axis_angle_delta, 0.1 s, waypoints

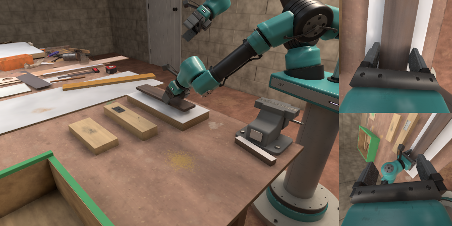R 643 -289 345, 81 3 -58, -38 -73 -57, 94. L 733 -259 80, 16 -60 -78, -97 -26 0, 69. Camera 1158 551 471, -40 -79 -46, -89 46 -1

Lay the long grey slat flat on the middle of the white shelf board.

right position: 0.0 0.0 0.0
left position: -0.6 0.8 -1.1; rotation: 0.69 -0.55 -0.48 0.4; gripper: 6.0
